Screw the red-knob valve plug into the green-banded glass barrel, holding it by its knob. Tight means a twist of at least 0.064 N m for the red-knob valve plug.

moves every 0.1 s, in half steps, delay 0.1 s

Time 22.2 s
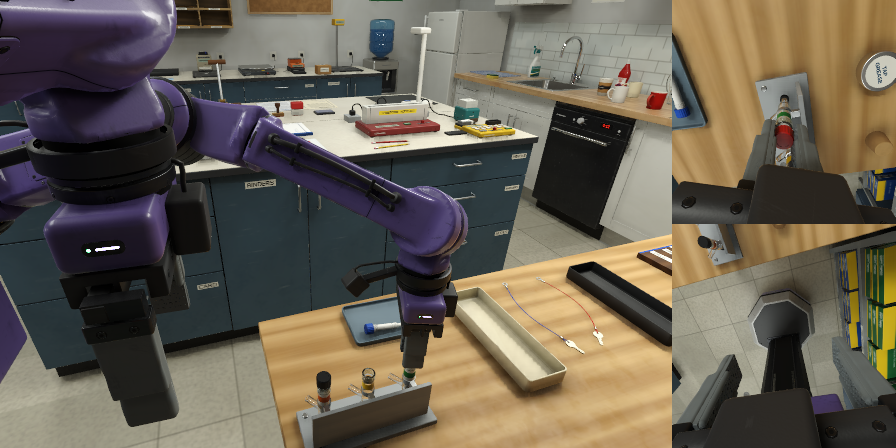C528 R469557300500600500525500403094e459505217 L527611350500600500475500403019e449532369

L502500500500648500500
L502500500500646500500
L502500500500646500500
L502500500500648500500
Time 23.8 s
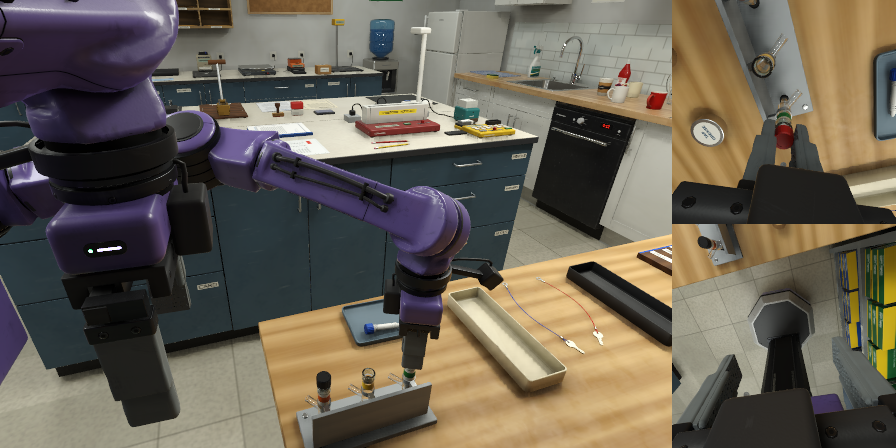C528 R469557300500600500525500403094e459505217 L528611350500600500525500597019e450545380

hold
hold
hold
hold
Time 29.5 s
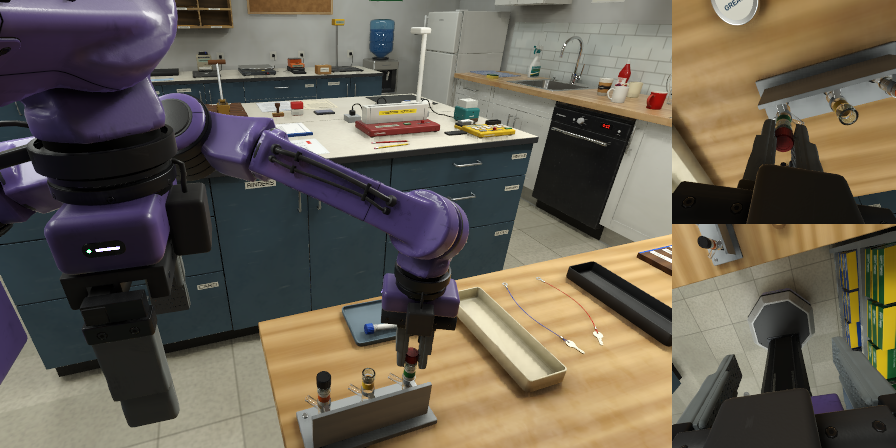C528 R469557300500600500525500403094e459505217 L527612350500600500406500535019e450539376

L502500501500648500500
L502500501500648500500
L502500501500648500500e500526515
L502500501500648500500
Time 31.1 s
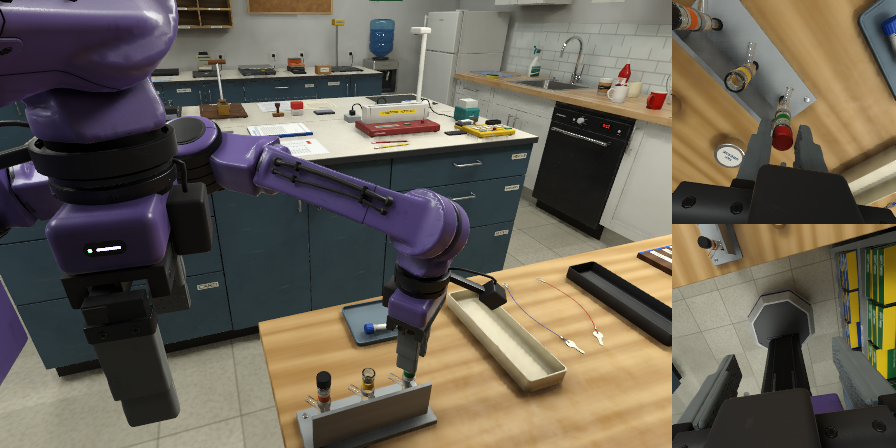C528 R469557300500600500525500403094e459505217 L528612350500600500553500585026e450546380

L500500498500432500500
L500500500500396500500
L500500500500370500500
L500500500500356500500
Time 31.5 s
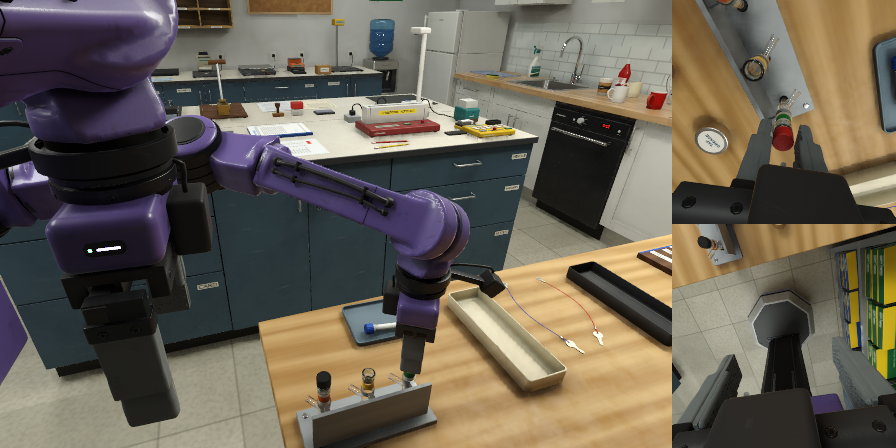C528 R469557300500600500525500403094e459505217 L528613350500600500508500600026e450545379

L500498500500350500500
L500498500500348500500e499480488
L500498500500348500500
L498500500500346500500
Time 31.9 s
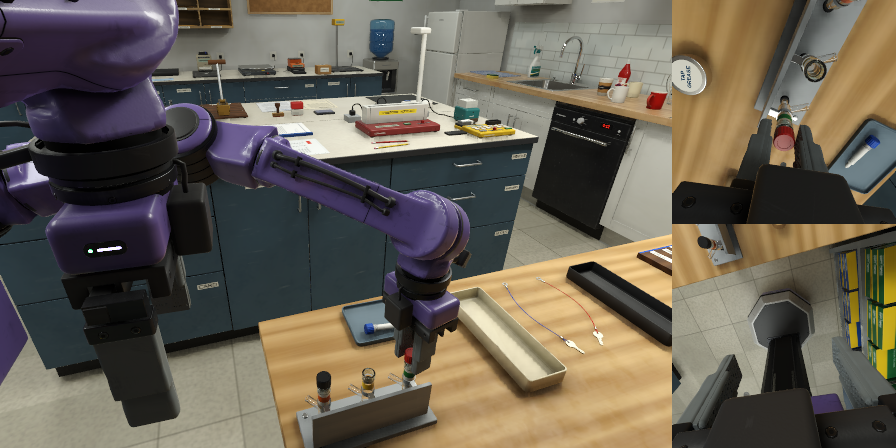C528 R469557300500600500525500403094e459505217 L528613350500600500440500580026e450541378

L500500500500346500500
L500500500500346500500
L500498500500348500500
L500498500500348500500e499484482
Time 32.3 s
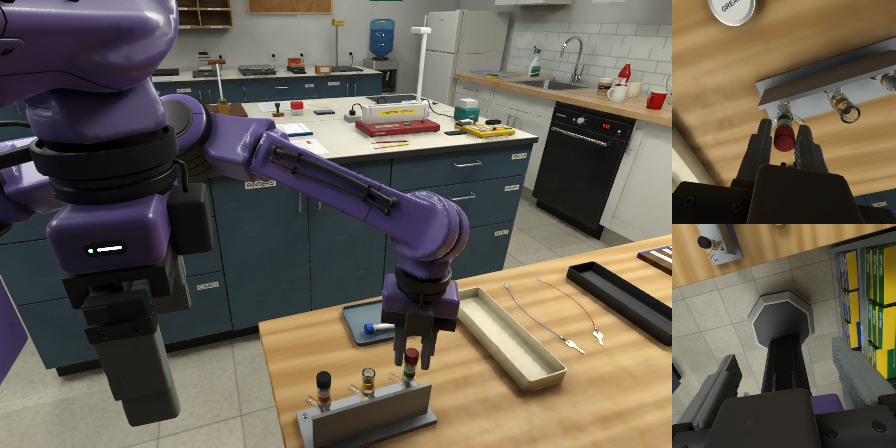C528 R469557300500600500525500403094e459505217 L528613350500600500400500508026e450538375

L500498500500348500500
L500500500500346500500
L500500500500346500500
L498500500500346500500
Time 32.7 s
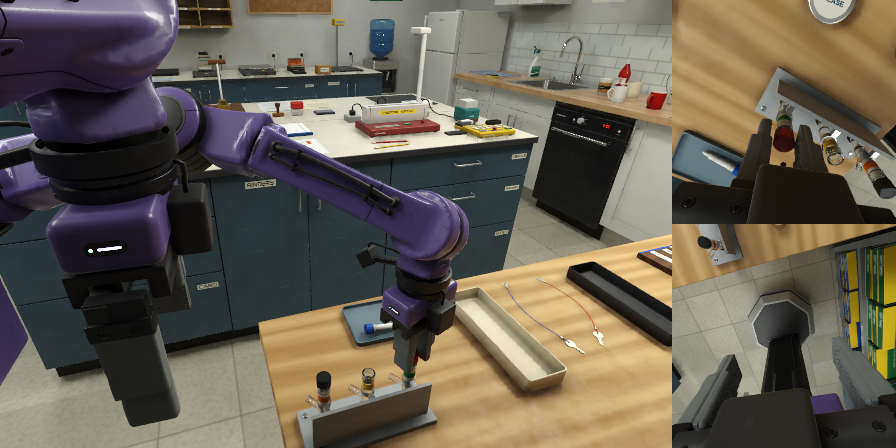C528 R469557300500600500525500403094e459505217 L528613350500600500428500431026e450535372

L500498500500348500500
L498498500500348500500
L500498500500348500500e499490480
L500500502500348500500
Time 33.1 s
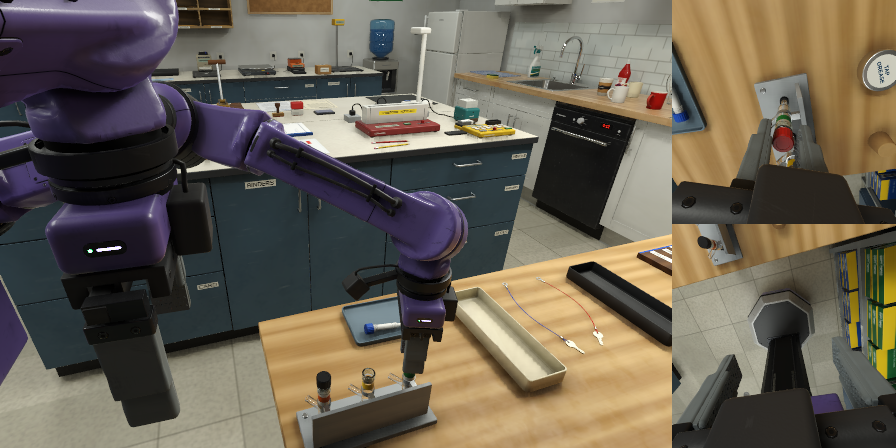C528 R469557300500600500525500403094e459505217 L528612350500600500514500401026e449532366

L500500502500354500500
L500500502500394500500
L500498500500438500500
hold
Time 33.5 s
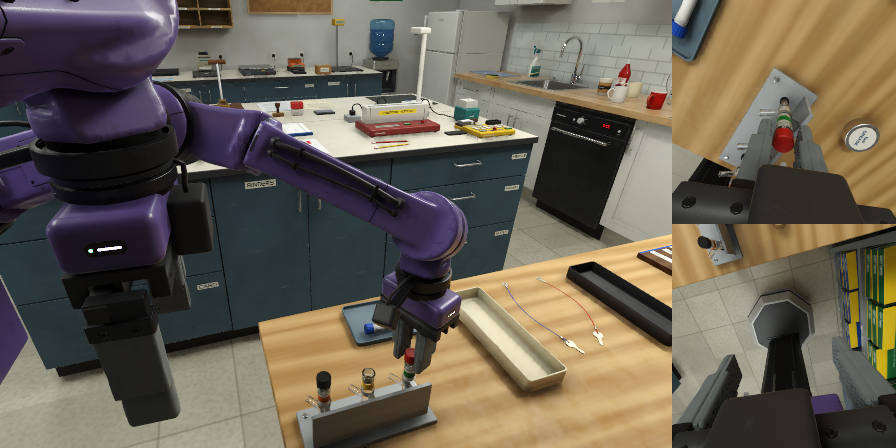C528 R469557300500600500525500403094e459505217 L528613350500600500569500427026e449531364

hold
L500500500
hold
hold
L500500500500502498494
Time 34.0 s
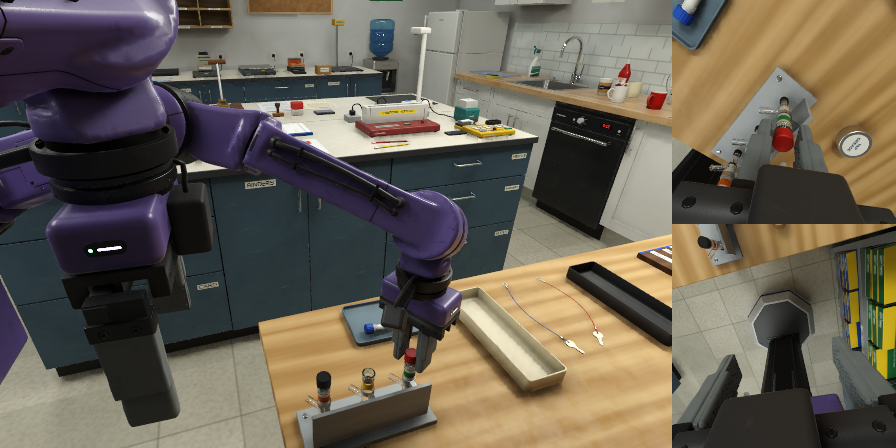C528 R469557300500600500525500403094e459505217 L528612350500600500573500432026e449531363

hold
L500500500500500500494
hold
L500500500500500500494
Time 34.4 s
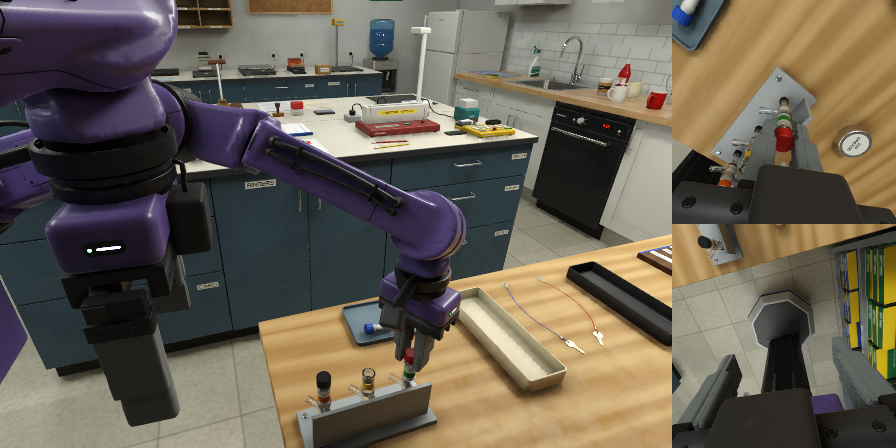C528 R469557300500600500525500403094e459505217 L528613350500600500573500432019e449531363

hold
L500500500500524500500
L500500500500568500500
L500500500500612500500
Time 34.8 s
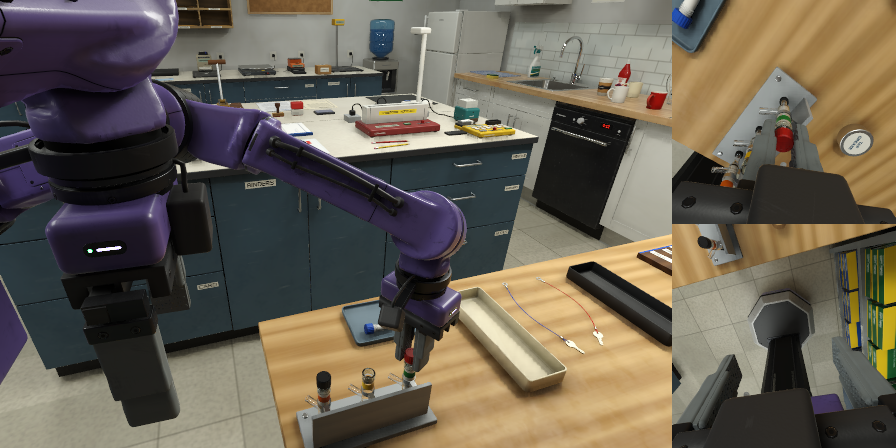C528 R469557300500600500525500403094e459505217 L528613350500600500565500424019e449531364

L500500500500638500500
L498500500500648500500
L498500500500650500500
L498500500500650500500
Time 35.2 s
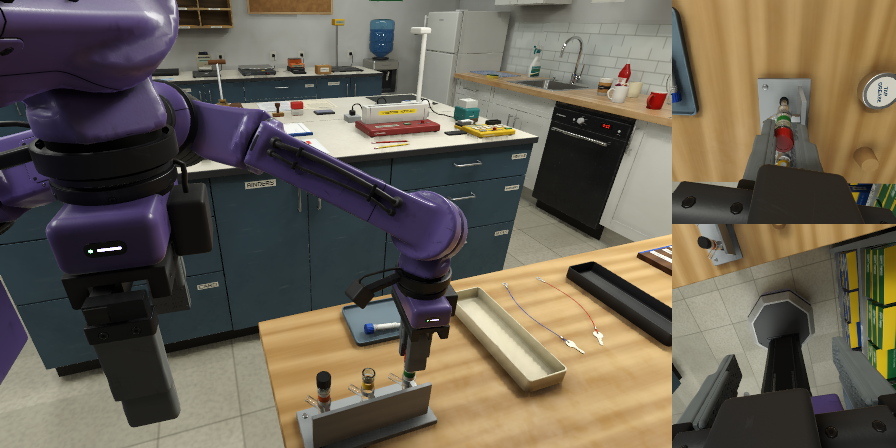C528 R469557300500600500525500403094e459505217 L528613350500600500503500400019e449532367

L498500500500650500500e503520530
L499500502500652500500
L499500502500652500500
L499500502500652500500
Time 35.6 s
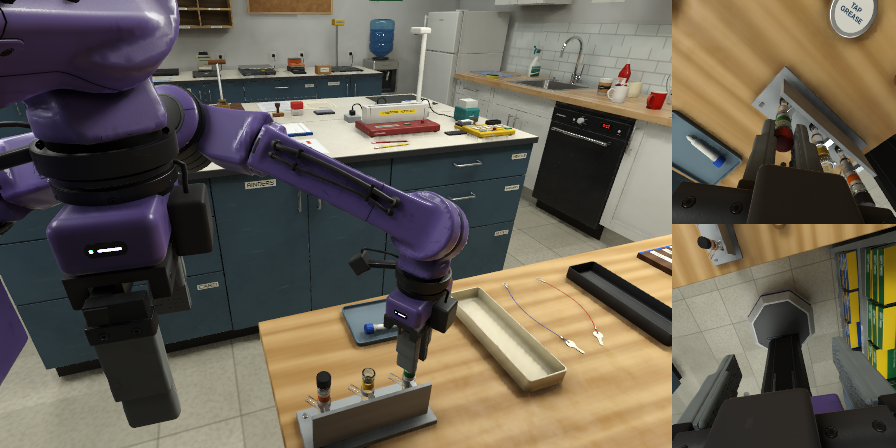C528 R469557300500600500525500403094e459505217 L528613350500600500428500430019e450534371

L500500502500650500500
L500500502500650500500
L500500502500650500500
L501500504500652500500e501524520
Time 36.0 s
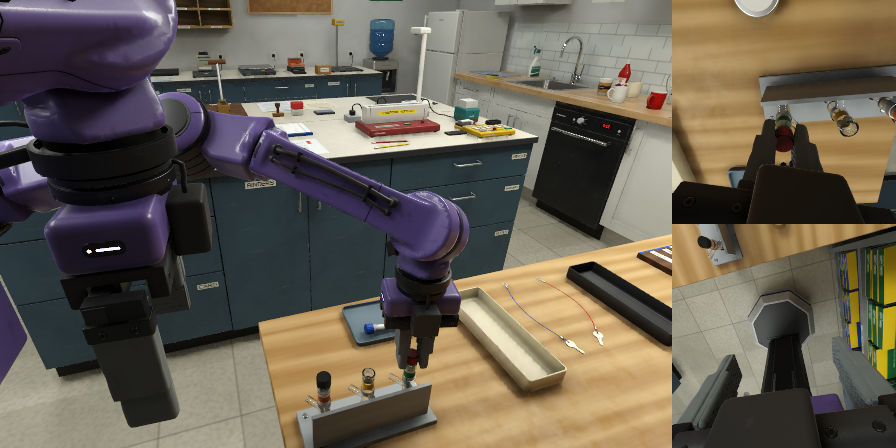C528 R469557300500600500525500403094e459505217 L527613350500600500400500506019e450537374

L501500504500652500500
L501500504500652500500
L503500503500652500500
L503500503500652500500e500526515
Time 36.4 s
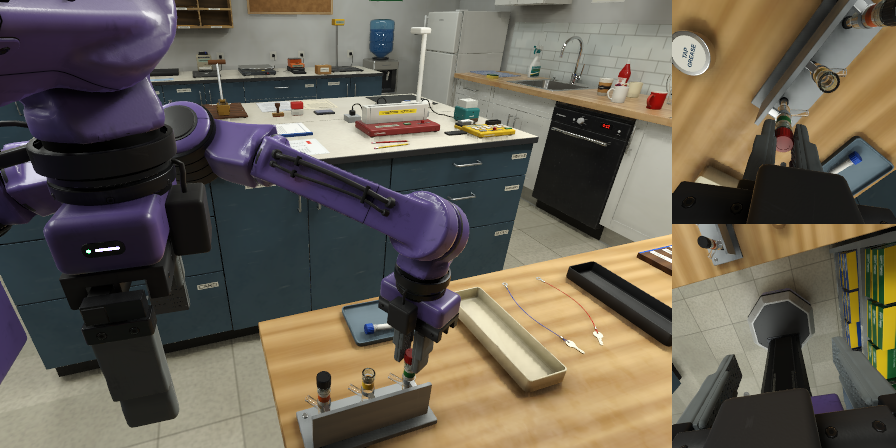C528 R469557300500600500525500403094e459505217 L527613350500600500446500584019e450542378

L502500501500650500500
L502500501500640498500
L502500501500620498500
L500500502500592500500
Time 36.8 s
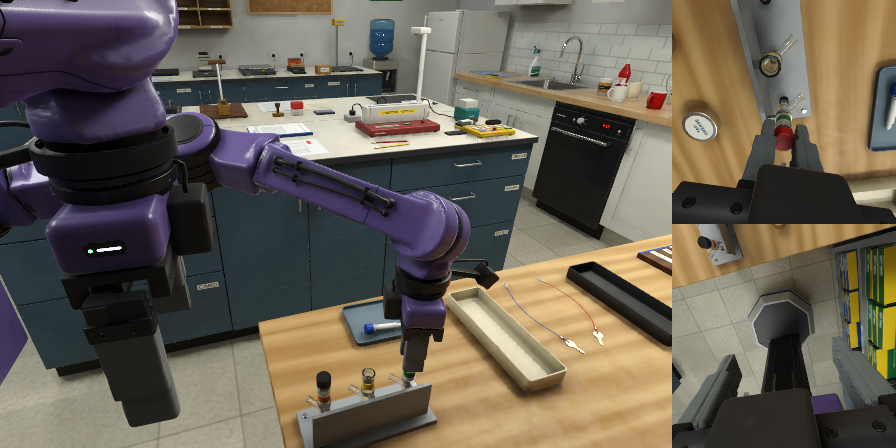C528 R469557300500600500525500403094e459505217 L528613350500600500513500599019e450544379

L499500502500564500500
L499500502500540500500
hold
hold
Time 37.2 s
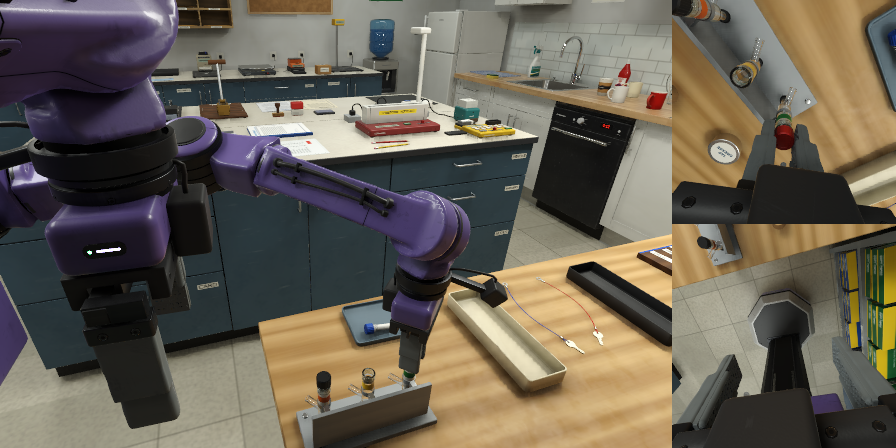C528 R469557300500600500525500403094e459505217 L528613350500600500547500588019e450546380

hold
hold
hold
L499500502500500500527
hold
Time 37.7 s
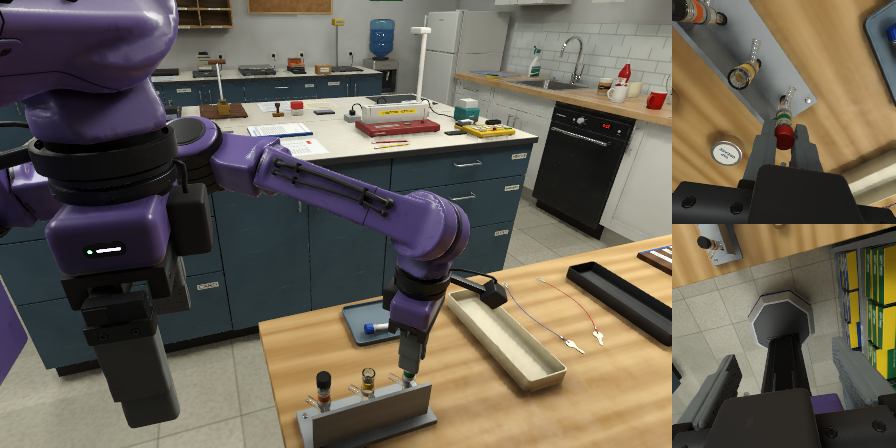C528 R469557300500600500525500403094e459505217 L528613350500600500548500588019e450546380

hold
hold
L500494498
L500480498
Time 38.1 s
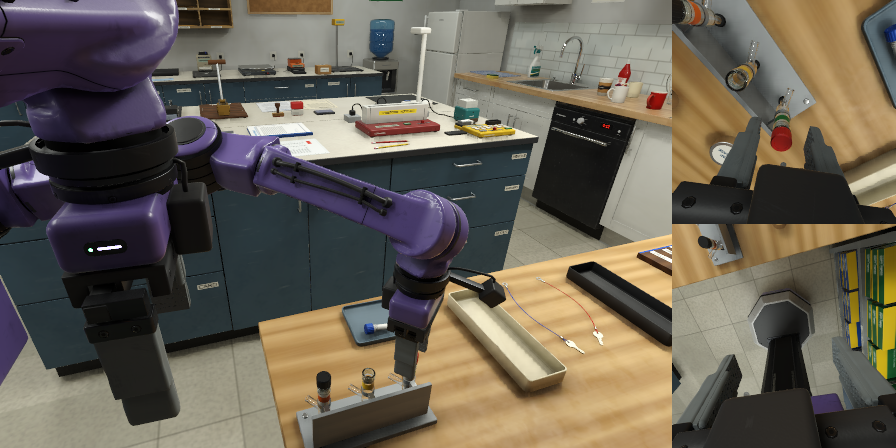C528 R469557300500600500525500403094e459505217 L528613350500600500548500588046e450546381

L500456500e500486500
L500426500e496476501
L500404500e495466497
L500390500
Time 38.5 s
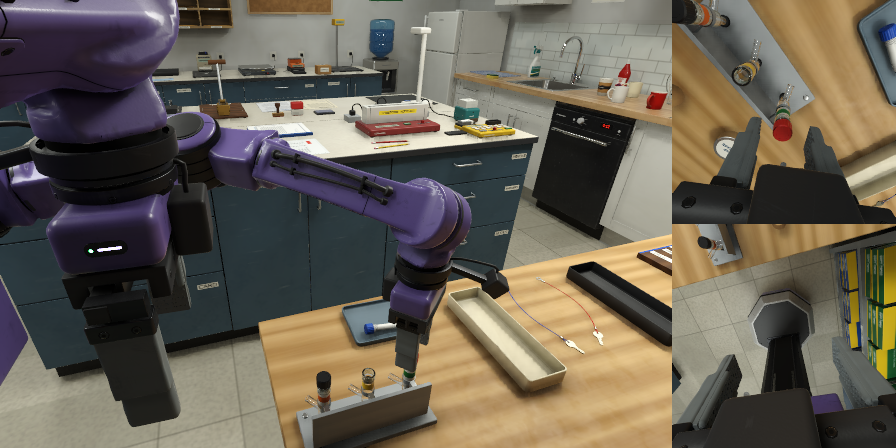C528 R469557300500600500525500403094e459505217 L528607350500600500548500588046e450544381

L498394500
L498412499
L498438500
L500466500
